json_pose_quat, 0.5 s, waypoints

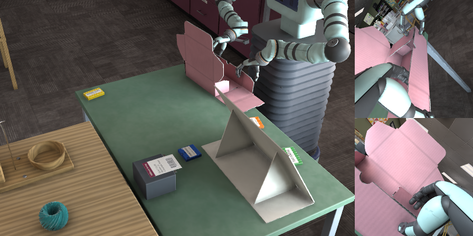R 383 -98 875, 58 18 -80, 80 7 60, 37, tips 12 13 104, 18 63 105, 3 62 105. L 339 120 859, 3 -5 -100, -59 80 -6, 64, tips 13 -1 104, 18 -79 105, 4 -78 105. Base. Camera 1421 1503 1901, -37 -71 -59, -88 47 0
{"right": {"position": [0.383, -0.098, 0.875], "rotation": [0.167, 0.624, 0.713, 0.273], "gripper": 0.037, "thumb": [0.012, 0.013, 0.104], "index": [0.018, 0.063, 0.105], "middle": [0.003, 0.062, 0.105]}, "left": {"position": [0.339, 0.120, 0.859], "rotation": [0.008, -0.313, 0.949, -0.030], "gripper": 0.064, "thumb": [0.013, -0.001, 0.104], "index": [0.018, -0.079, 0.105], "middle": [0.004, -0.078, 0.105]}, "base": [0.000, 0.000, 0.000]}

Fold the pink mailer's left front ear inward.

{"right": {"position": [0.384, -0.101, 0.867], "rotation": [0.154, 0.635, 0.709, 0.264], "gripper": 0.021, "thumb": [0.016, 0.020, 0.104], "index": [0.018, 0.062, 0.105], "middle": [0.003, 0.048, 0.101]}, "left": {"position": [0.354, 0.122, 0.859], "rotation": [0.000, -0.123, 0.992, -0.025], "gripper": 0.065, "thumb": [0.013, -0.001, 0.105], "index": [0.018, -0.077, 0.106]}}
